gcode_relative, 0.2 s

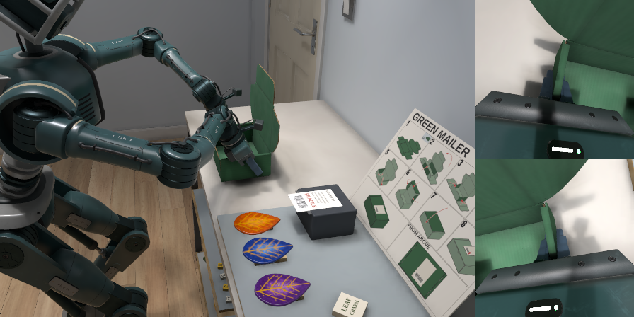R 580 -63 815, 54 0 -84, 0 -100 0, 9. L 576 157 815, 55 -1 -84, -1 -100 0, 9. Base. Camera 288 -1142 1479, 18 85 -49, 98 -21 0

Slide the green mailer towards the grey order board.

T1 G91 G1 X0.0 Y0.0 Z0.0 A0.0 B0.0 C0.0 S7.4
T2 G91 G1 X0.0 Y0.0 Z0.0 A0.0 B0.0 C0.0 S0.0
M100 (base) 7.0 -31.1 -0.1
